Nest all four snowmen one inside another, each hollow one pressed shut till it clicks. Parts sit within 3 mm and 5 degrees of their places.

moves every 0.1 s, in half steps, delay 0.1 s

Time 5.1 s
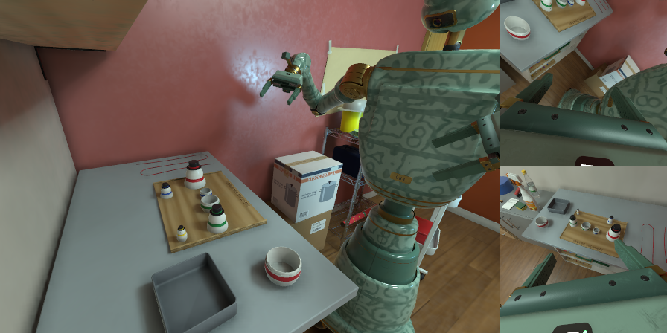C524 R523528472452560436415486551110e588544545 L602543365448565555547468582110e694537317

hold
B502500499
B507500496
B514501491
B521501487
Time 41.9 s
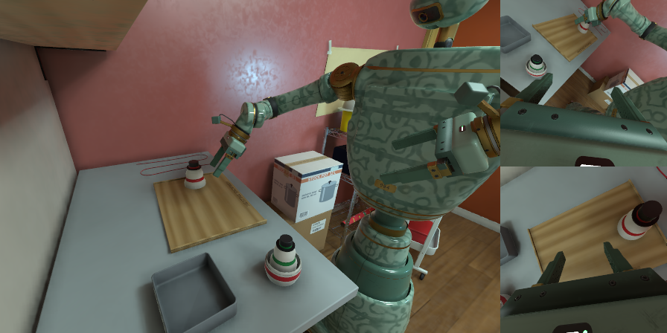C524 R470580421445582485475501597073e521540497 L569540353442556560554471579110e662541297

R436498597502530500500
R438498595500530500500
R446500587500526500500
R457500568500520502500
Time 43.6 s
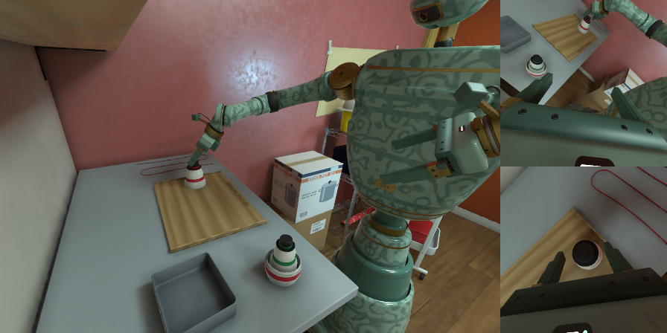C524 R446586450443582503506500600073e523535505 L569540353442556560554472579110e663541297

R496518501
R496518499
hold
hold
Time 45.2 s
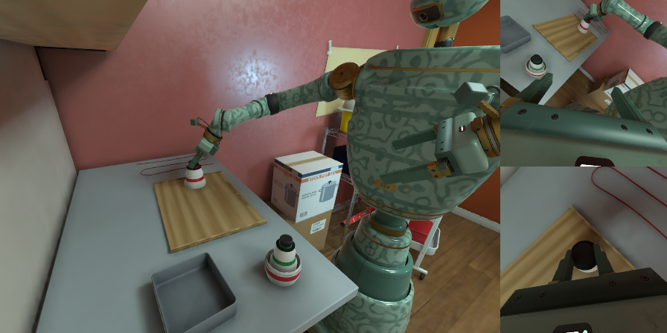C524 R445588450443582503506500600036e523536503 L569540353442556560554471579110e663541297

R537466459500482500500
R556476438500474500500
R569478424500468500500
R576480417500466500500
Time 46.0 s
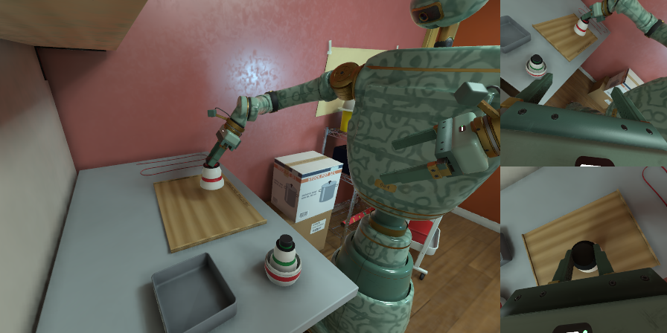C524 R469576424445582482468500595036e522535502 L569540353442556560554471579110e663541297

R578480417498466500500
R580482418500464500500
R578480417500464498500
R578478417500466498500e487530439
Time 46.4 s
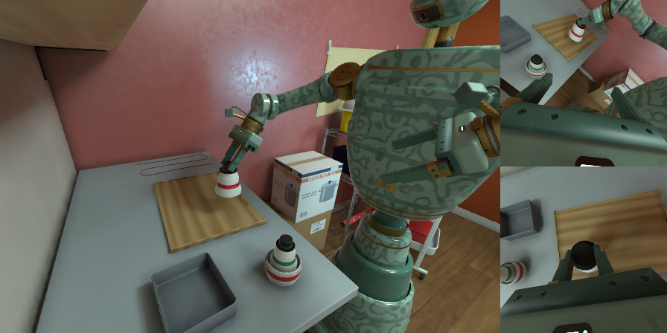C524 R486572406451582469445500584036e520540495 L569540353442556560554472579110e663541297

R578480417500466500500
R580480418498464500500
R580478418498464500500
R580480420500466500500
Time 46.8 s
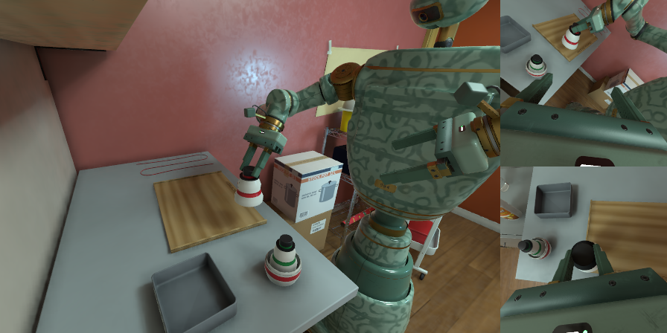C524 R503568388462582457425500566036e517545481 L569540353442556560554472579110e662541297

R579482422500466500500
R577480423498466498500e502512421
R572482430498470498500e506510426
R555484446498476500500e505504440
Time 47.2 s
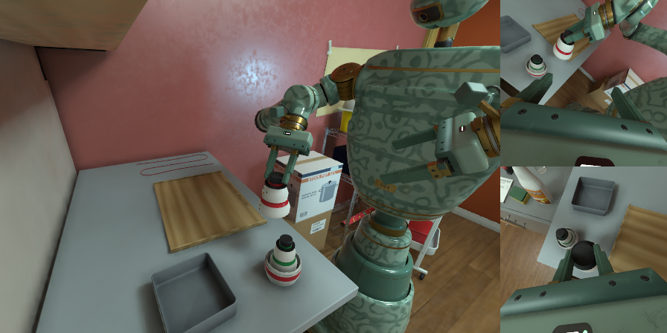C524 R520564371474582449411500545036e516548463 L569540353442556560554472579110e662541297

R538490464500482500500
R521494483
hold
R500498500
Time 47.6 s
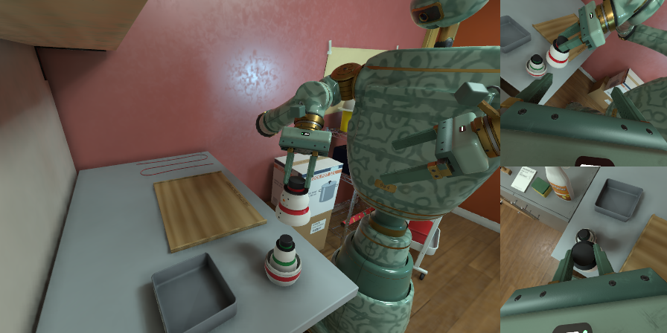C524 R529562363481582446406500533036e517548454 L569540353442556560554471579110e662541297

hold
R498500498
R495500483
R489500466
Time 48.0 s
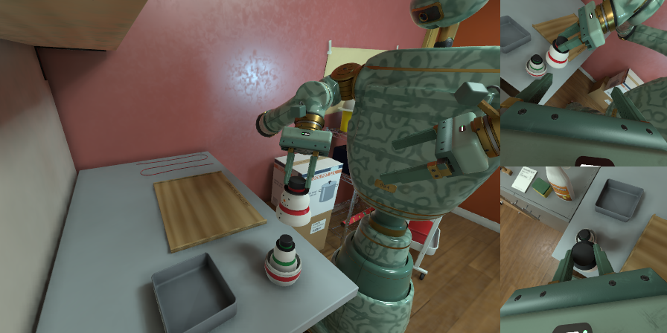C524 R528562362481582446406500533036e517548454 L569540353442556560554472579110e662541297

R484502451
R481504444
R481508444
R483514453
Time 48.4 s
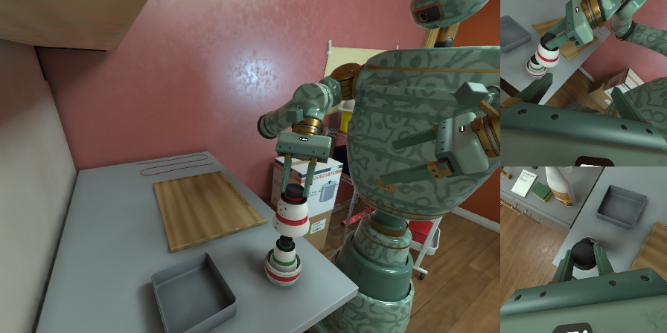C524 R525563353481582446406500533036e518548446 L569540353442556560554472579110e662541297

R490528472
R498542489e518528501
R500548500e518532511
R500550502e514528512
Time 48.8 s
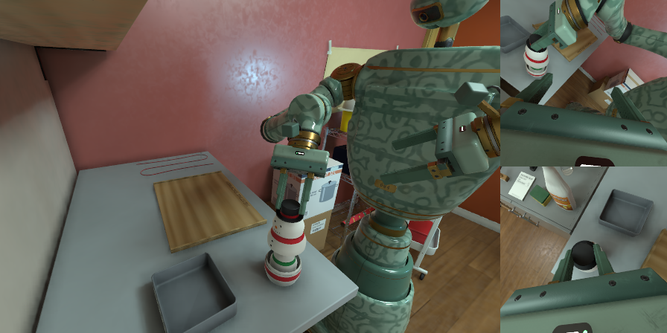C524 R523569346481582446406500533036e521551442 L569540353442556560554472579110e662541297

R500544500
R502534500
R502518502
R502506502
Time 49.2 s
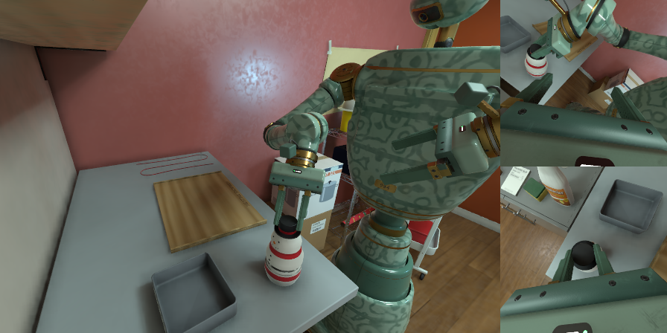C524 R523578346481582446406500533036e524555444 L569540353442556560554471579110e662541297

hold
hold
R498500500
hold
R500504502
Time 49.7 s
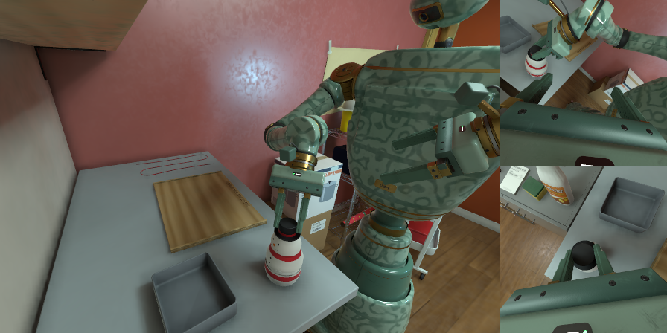C524 R522579346481582446406500533036e524556444 L569540353442556560554472579110e662541297

R500508502
R500510500
R500510500
R502510500
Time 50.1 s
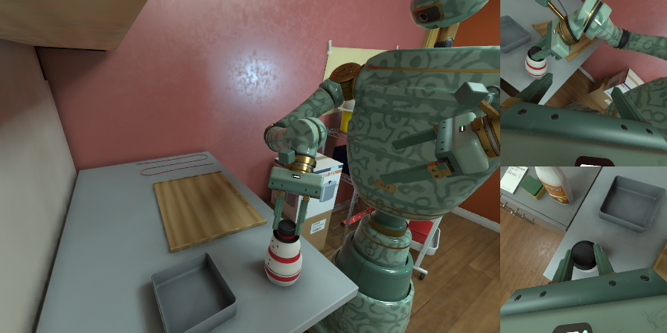C524 R522581346481582446406500533036e524556444 L569540353442556560554471579110e662541297

R502510502
R500516502
R500518500
hold
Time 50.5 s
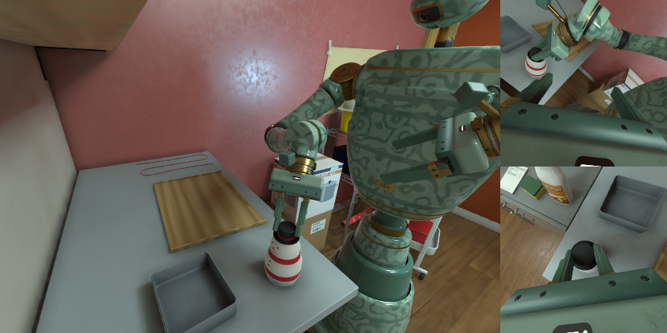C524 R522582346481581445406500533036e525557445 L569540353442556560554472579110e662541297

hold
hold
R500510500
R500500500
R500492500
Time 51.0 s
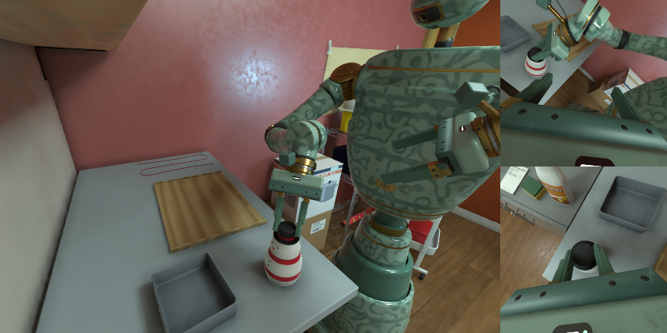C524 R522582346480581445406500533036e525557445 L569540353442556560554472579110e663541297

R500484500
hold
hold
hold
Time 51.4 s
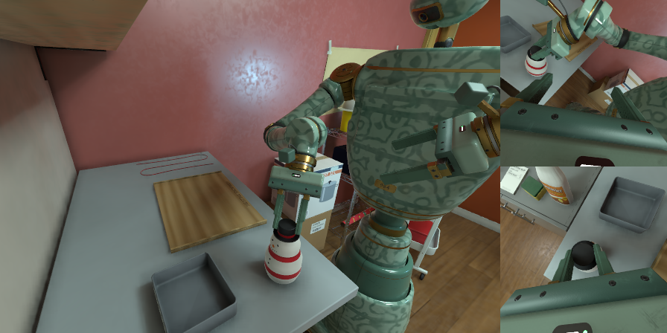C524 R522580346481582446406500533036e524556444 L569540353442556560554472579110e662541297

R500498502
hold
hold
R502502500
R502506500
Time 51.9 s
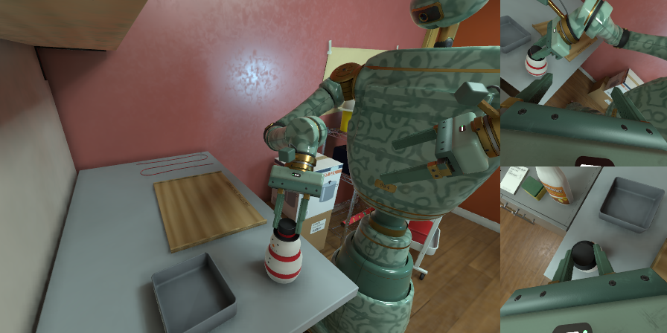C524 R522580346481582446406500533036e524556444 L569540353442556560554472579110e662541297

R502508500
R500506502
R500504502
R500500500500500500528
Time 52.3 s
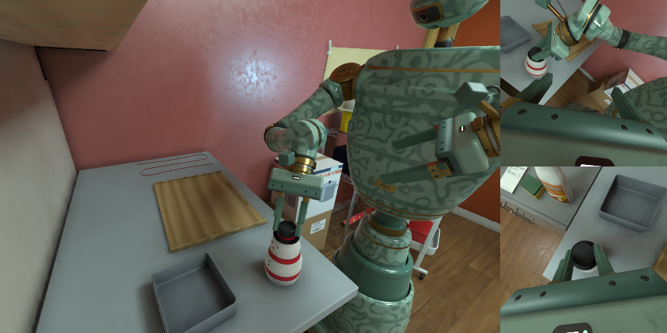C524 R522581346481582446406500533036e524556445 L569540353442556560554471579110e662541297

hold
hold
hold
R502496502
R503484509
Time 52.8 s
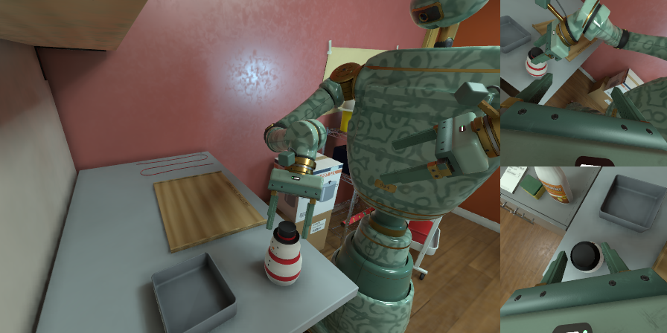C524 R522581346481582446406500533064e524556444 L569540353442556560554471579110e662541297

R506468515
R508460524
R513460532e491492519
R518464550e489494533
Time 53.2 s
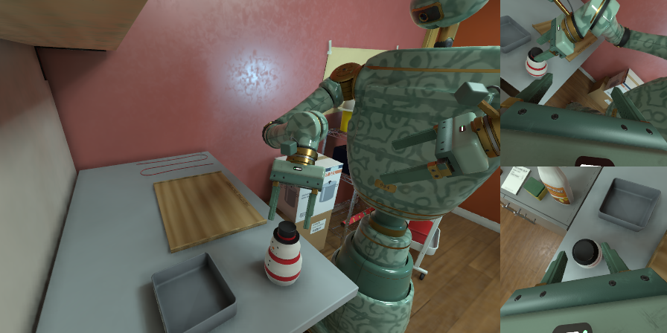C524 R523576349481582446406500533064e522554446 L569540353442556560554471579110e662541297

R522466564e485492546
R523470571
R522474566
R518480551
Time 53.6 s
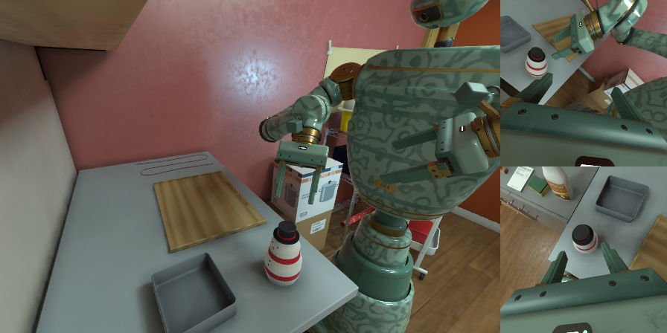C524 R528568361481581445406500533064e520552455 L569540353442556560554471579110e663541297

R515486535
R507492517
hold
hold
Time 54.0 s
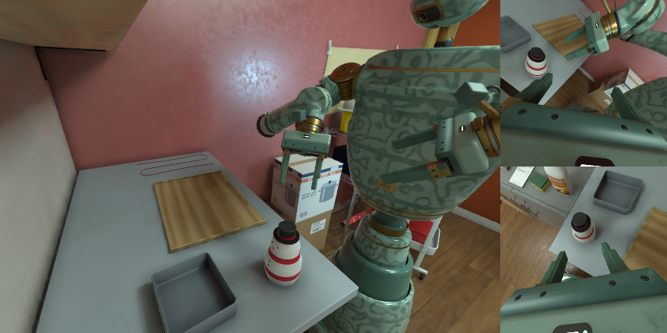C524 R531565369481582446406500533064e518550461 L569540353442556560554471579110e663541297

hold
hold
hold
hold
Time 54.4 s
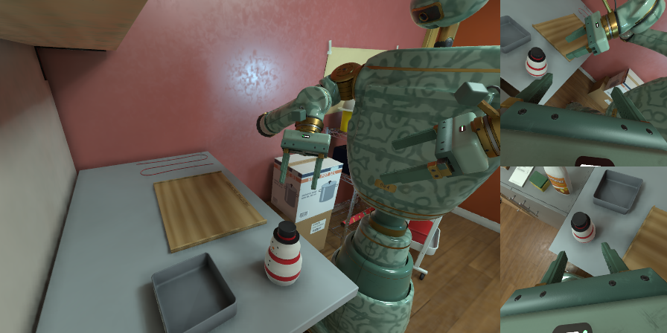C524 R531565369481582446406500533064e518550461 L569540353442556560554472579110e663541297

hold
hold
hold
hold
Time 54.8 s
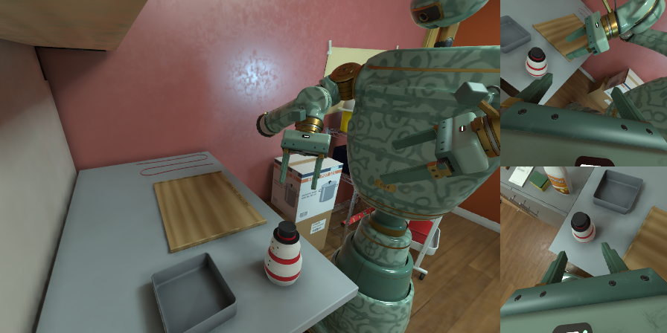C524 R530565369481582446406500533064e518550461 L569540353442556560554472579110e663541297

done
